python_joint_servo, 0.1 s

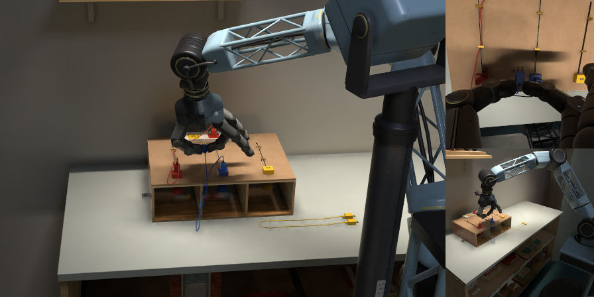R joints 10 37 63 93 129 -74 -21, 688 315 176, 22 -16 -96, -9 -99 14, 7, tips 0 -16 158, 30 105 171, 0 14 160, -30 106 170. Torso joints 380. Base. Camera -853 617 985, 87 -20 -45, -21 -98 2
arm.servo_j([0.172, 0.653, 1.099, 1.621, 2.252, -1.289, -0.371])
arm.gripper.move(0.007)
arm.move_thumb(0.000, -0.016, 0.158)
arm.move_index(0.030, 0.105, 0.171)
arm.move_middle(0.000, 0.014, 0.160)
arm.move_ring(-0.030, 0.106, 0.170)
torso.move(0.380)
base.move(0.000, 0.000, 0.000)

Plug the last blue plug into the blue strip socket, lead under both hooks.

arm.servo_j([0.140, 0.668, 1.036, 1.638, 2.132, -1.232, -0.336])
arm.gripper.move(0.000)
arm.move_thumb(0.000, -0.014, 0.157)
arm.move_index(0.030, 0.106, 0.170)
arm.move_middle(0.000, 0.010, 0.159)
